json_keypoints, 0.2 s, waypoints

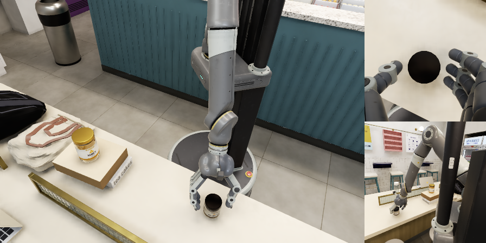R 275 552 812, 17 44 -88, 93 -36 0, 83, tips 0 -56 176, 30 51 178, 0 51 178, -30 50 178. Camera 513 939 1574, -22 -70 -68, -96 28 2
{"arm": {"points": [254.6, 499.8, 918.4, 226.5, 571.1, 812.6, 323.0, 533.8, 812.4], "thumb": [0.0, -55.9, 175.7], "index": [30.3, 50.9, 177.9], "middle": [0.0, 50.8, 177.9], "ring": [-30.3, 50.5, 177.7]}}

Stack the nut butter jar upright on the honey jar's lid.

{"arm": {"points": [254.3, 501.0, 906.0, 229.7, 571.5, 800.4, 319.4, 536.7, 800.2], "thumb": [0.0, -52.9, 175.7], "index": [30.3, 48.9, 177.9], "middle": [0.0, 48.8, 177.9], "ring": [-30.3, 49.5, 177.7]}}
